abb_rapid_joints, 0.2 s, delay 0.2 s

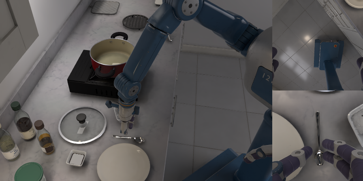R joints 132 14 95 -16 -33 141, 568 -302 74, 3 -1 -100, -75 -67 -2, 15, tips 0 -17 146, 12 15 147, -12 15 147. L joints 162 0 74 0 -87 90, 547 225 444, 0 0 -100, 0 -100 0, 126, tips 0 75 145, 12 -74 147, -12 -74 147. Torso joints 819. Camera 912 268 935, -40 -59 -70, -83 56 0
T_ROB_R: MoveAbsJ [131.6,13.5,95.4,-16.2,-33.2,141.2], vmax, fine, tool0;
T_ROB_R: g_MoveTo 15.4;
T_ROB_R: Set_thumb [0.0,-17.2,145.6];
T_ROB_R: Set_index [11.5,15.4,146.7];
T_ROB_R: Set_middle [-11.5,15.4,146.7];
T_ROB_L: MoveAbsJ [161.8,0.0,73.5,0.0,-87.3,90.0], vmax, fine, tool0;
T_ROB_L: g_MoveTo 126.1;
T_ROB_L: Set_thumb [0.0,75.2,145.4];
T_ROB_L: Set_index [11.5,-74.1,146.5];
T_ROB_L: Set_middle [-11.5,-74.1,146.5];
Set_torso [819.4];

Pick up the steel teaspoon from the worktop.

T_ROB_R: MoveAbsJ [128.7,13.5,93.8,-15.0,-33.1,140.4], vmax, fine, tool0;
T_ROB_R: g_MoveTo 15.8;
T_ROB_R: Set_thumb [0.0,-17.1,145.6];
T_ROB_R: Set_index [11.5,15.7,146.9];
T_ROB_R: Set_middle [-11.5,15.7,146.9];
T_ROB_L: MoveAbsJ [161.6,0.0,73.3,0.0,-87.5,90.0], vmax, fine, tool0;
